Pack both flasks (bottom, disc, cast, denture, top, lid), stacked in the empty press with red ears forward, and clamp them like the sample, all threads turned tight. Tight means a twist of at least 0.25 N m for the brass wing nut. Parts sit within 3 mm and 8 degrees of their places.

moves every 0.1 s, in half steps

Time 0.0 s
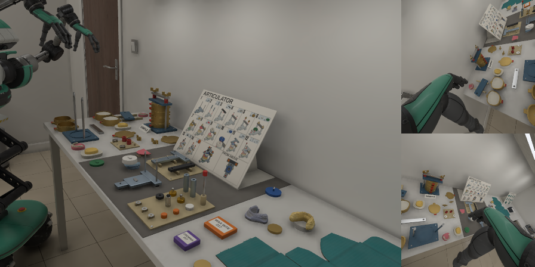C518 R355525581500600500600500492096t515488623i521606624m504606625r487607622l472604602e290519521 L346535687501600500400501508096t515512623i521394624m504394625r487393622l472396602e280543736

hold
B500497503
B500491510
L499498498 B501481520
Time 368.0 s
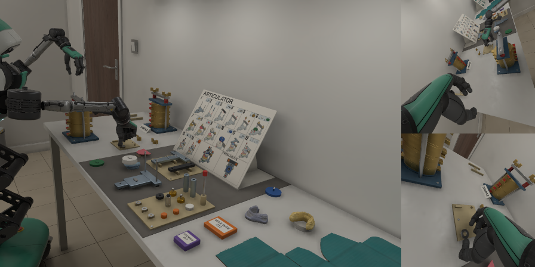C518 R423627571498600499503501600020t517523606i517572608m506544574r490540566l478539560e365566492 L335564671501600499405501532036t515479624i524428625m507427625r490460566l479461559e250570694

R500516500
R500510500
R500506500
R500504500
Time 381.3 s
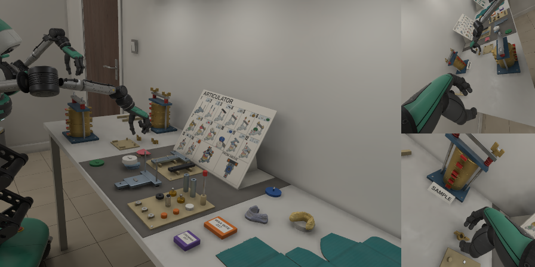C518 R435621603499600499583502556034t515522624i523571625m506572625r490540566l479539560e368553521 L335564671501600499405501532036t515479624i524428625m507427625r490460566l479461559e250570694

R501524497502498499500
R499522498
R500518500e500504504
R500514500e499498507
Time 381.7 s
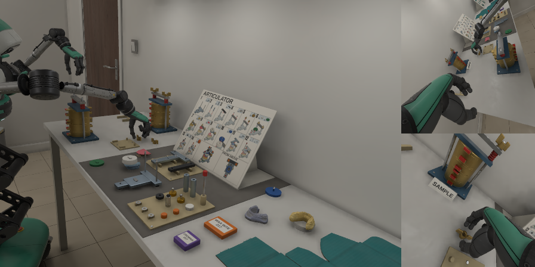C518 R435626603499600499582501557034t515522624i523571625m506572625r490540566l479539560e369555521 L335564671501600499405501532036t515479624i524428625m507427625r490460566l479461559e250570694

R500508500e500500504
R500506500
R500504500
hold
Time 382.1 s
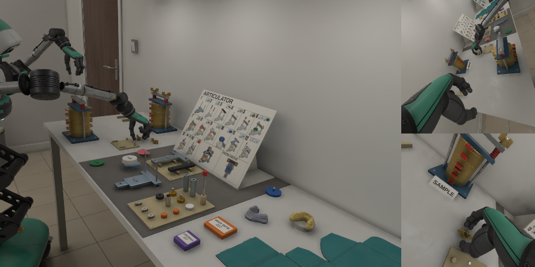C518 R435628603499600500582501557034t515522624i523571625m506572625r490540566l479539560e369555522 L335564671501600499405501532036t515479624i524428625m507427625r490460566l479461559e250570694

hold
hold
Rt500505500i500495500m500495500
hold
Ri500495500m500495500
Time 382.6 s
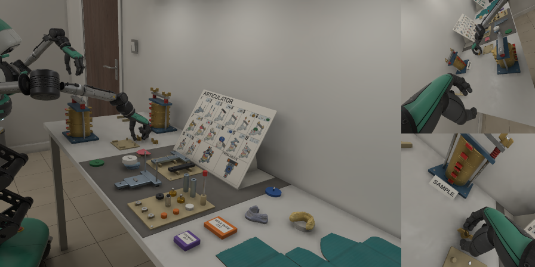C518 R435628603499600500582501557027t515526624i524567625m506568625r490540566l479539560e369555522 L335564671501600499405501532036t515479624i524428625m507427625r490460566l479461559e250570694

Rt500504500i500495500m500495500
Rt500504500i500495500m500495500
Ri500495500m500495500
Rt500504500i500495500m500495500
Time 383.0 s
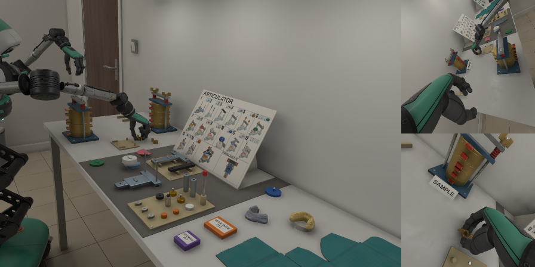C518 R435628603499600500582501557017t515530624i524561626m506561625r490540566l479539560e369555522 L335564671501600499405501532036t515479624i524428625m507427625r490460566l479461559e250570694

Rt500504500i500494500m500495500
Rt500499500i500500499m500495500
Rm500495500
Rt500506499i499496499m500499499r500500499l500500499
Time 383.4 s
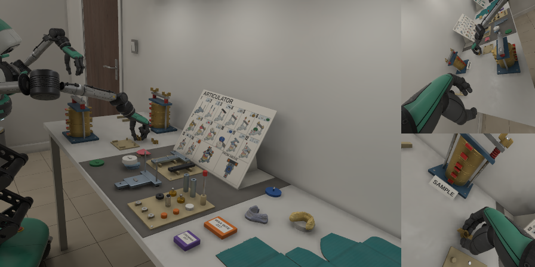C518 R435628603499600500582501557015t515528625i524560625m506557626r490540566l478539560e369555522 L335564671501600499405501532036t515479624i524428625m507427625r490460566l479461559e250570694

Rt501512497i499493499m500499498r500500497l500500497
Rt500510498i500494500m500500499l501500497
Rt501509498i499494499m500498499r500500497
Rt501509498i499494498m500497499r500500497l501501498
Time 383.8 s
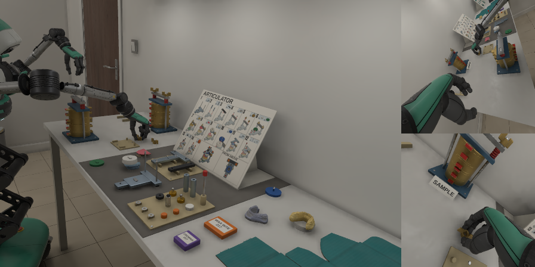C518 R435628603499600500582501557013t515531624i524559626m506558625r490540563l479539557e369555522 L335564671501600499405501532036t515479624i524428625m507427625r490460566l479461559e250570694

Rl501500498
Rr500500497l500500498
Rt502510498i499494498r500500497l500500498
Rt502510497l500500498
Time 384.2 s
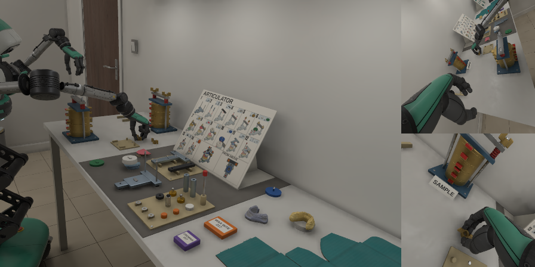C518 R435628603499600500582501557012t515531625i524559626m506558625r490540560l479540554e369555522 L335564671501600499405501532036t515479624i524428625m507427625r490460566l479461559e250570694

R496496500r500501497l500501498
R487488502t502511497i498493498l500501498
R475474503m500496498
R461458506r500501499l500501499
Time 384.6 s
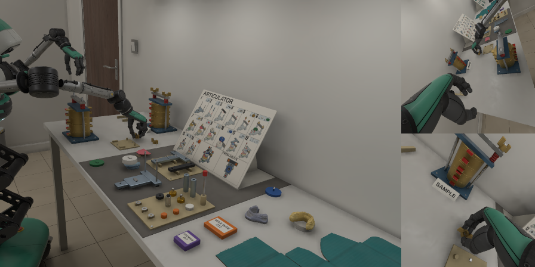C518 R431624603499600500582501557012t515531624i524559626m506558625r490541557l478541552e368553520 L336564671501600499405501532036t515479624i524428625m507427625r490460566l479461559e250570694

R444442509i498492497l500501499
R432430511t502511497i498491497r500501499
R424424513499498503500t502512497r500501499e483438479
R421422512
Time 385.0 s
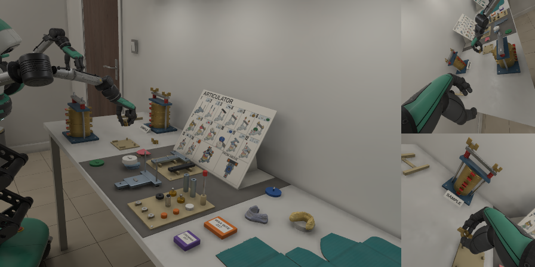C518 R417610606499600500582501558012t515531624i524559626m506558625r490542556l478542551e366541515 L335564671501600499405501532036t515479624i524428625m507427625r490460566l479461559e250570694

R420420510r499501499
R419420511m500497499
R419420513e473448491
R419422513e472450494
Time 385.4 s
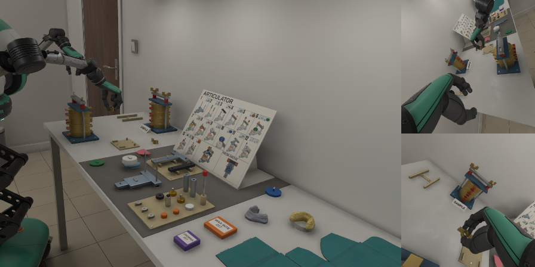C518 R403595608499600500582501557012t516531625i524559626m506558625r489543556l478542551e361530512 L335564671501600499405501532036t515479624i524428625m507427625r490460566l479461559e250570694

R418426514498498501500e471454496
R413428514e471456501
R407440514e471460501
R401450515e471462505
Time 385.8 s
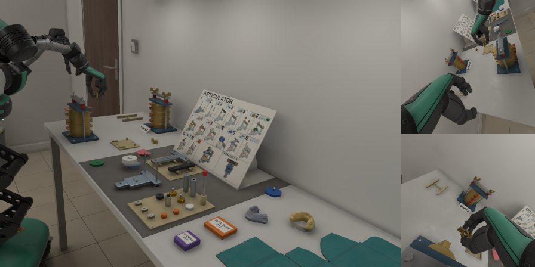C518 R384580610499600500581501558012t516531625i524559626m506558625r489543556l478542551e354521511 L335564671501600499405501532036t515479624i524428625m507427625r490460566l479461559e250570694

R398464514501498502500e473466509
R399474516e473468513
R411486514e477474516
R436496509
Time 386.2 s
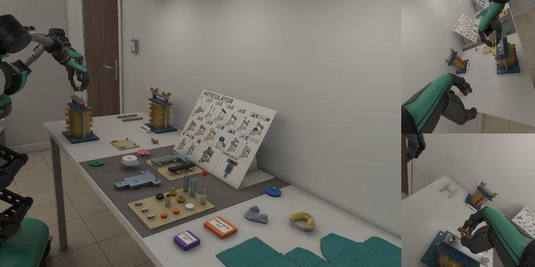C518 R362575614499600500581501559012t516531625i524559626m506558625r489543556l478542551e349514514 L335564671501600499405501532036t515479624i524428625m507427625r490460566l479461559e250570694

R461498506
R475498503
R483500502
R491500500
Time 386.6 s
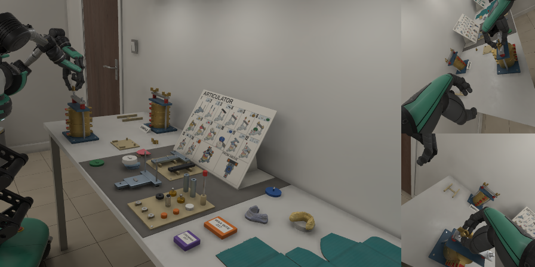C518 R357575614499600500581501559012t516531625i524559626m506558625r489543556l478542551e347512515 L335564671501600499405501532036t515479624i524428625m507427625r490460566l479461559e251570694

R496498500498500501500
R498498501
R498500501
R498500501
hold
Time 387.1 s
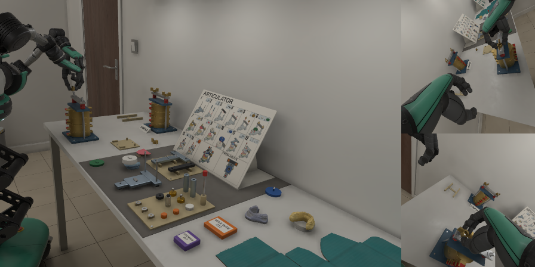C518 R356574615498600499581502559012t516531625i524559626m506558625r489543556l478542551e347512516 L335564671501600499405501532036t515479624i524428625m507427625r490460566l479461559e250570694

hold
hold
R500500500502500499500
R502500499503500501500
R502500499503500501500
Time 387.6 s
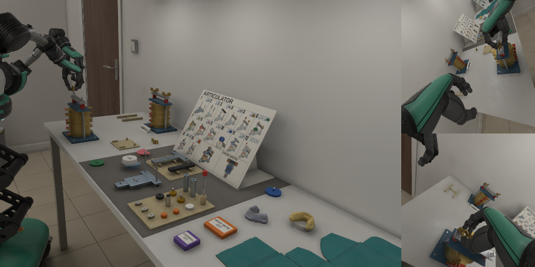C518 R356575615498600501581501559012t516531625i524559626m506558625r489543556l478542551e347512515 L335564671501600499405501532036t515479624i524428625m507427625r490460566l479461559e250570694

R502502499504500500500t500511496i498490496m500498499
R502502499505500502500
R502502499
R502504499503498501500
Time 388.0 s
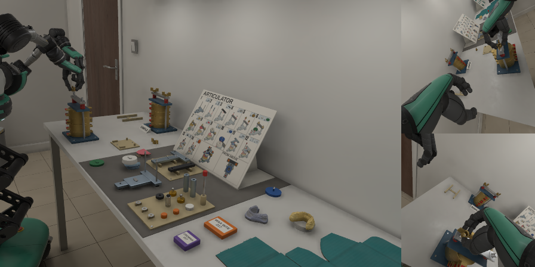C518 R357575615497600503581500559012t514531624i524558625m506558625r489543556l478542551e348513514 L335564671501600499405501532036t515479624i524428625m507427625r490460566l479461559e250570694

R502508499t503512497
R500510500
R500510500
R500510500
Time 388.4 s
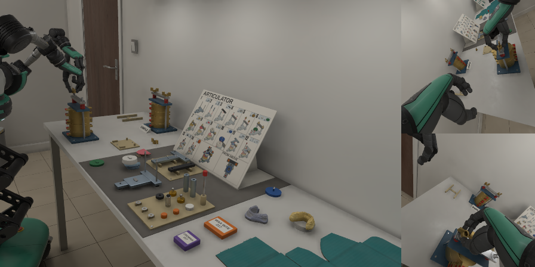C518 R357577615497600504580500559012t515531624i524558625m506558625r489543556l478542551e349514514 L335564671501600499405501532036t515479624i524428625m507427625r490460566l479461559e250570694

R500510500
R500508500
R500506500
hold
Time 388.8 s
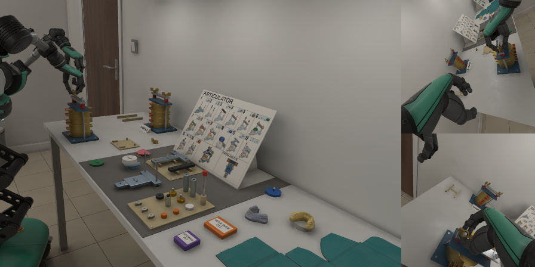C518 R357579615497600504580500559012t515531624i524558625m506558625r489543556l478542551e349514514 L335564671501600499405501532036t515479624i524428625m507427625r490460566l479461559e250570694

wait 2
Rt501506499i499496499m500499500
Rt500501500i500500501m500500501
Rt500499500i500501500m500501500
Rt500499500i500501500m500502500
Rt500498499i500502499m500503499
Rt500497500i500503500m500504500
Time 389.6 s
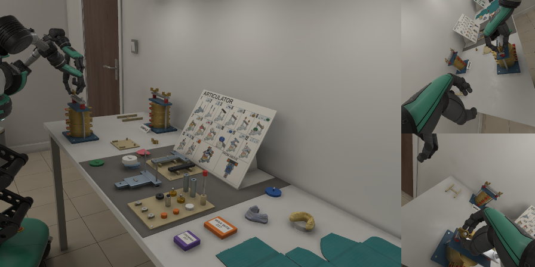C518 R357579615497600504580500559017t515528624i524561626m506560625r489543556l478542551e349514514 L335564671501600499405501532036t515479624i524428625m507427625r490460566l479461559e250570694

Rt500492499i500511499m500510500r500499504l501498502
Rt500494500m500510501r500499503l500499503
Rt500497500i500507500r500498507l501498506
Rr500499504l500500504
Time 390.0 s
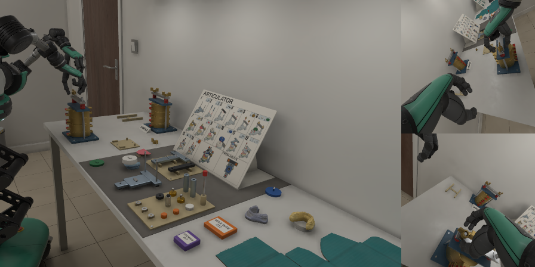C518 R357579615497600504580500559033t515522624i524571625m506570625r490541560l478540554e349514514 L335564671501600499405501532036t515479624i524428625m507427625r490460566l479461559e250570694

R499496498m500501500
R497492499r500500502l500500502
R497486499r500499503e492492497
R497476499r500500502e491490495
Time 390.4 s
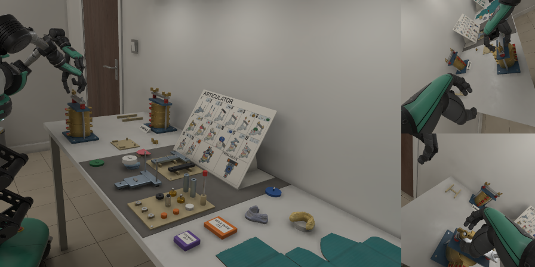C518 R357577615497600504580500559033t515523624i524571626m506571625r490540564l478540558e349514514 L335564671501600499405501532036t515479624i524428625m507427625r490460566l479461559e250570694

R499474498r500500502l501500501e493492495
R500478500
R500488500
R500492500l500499501
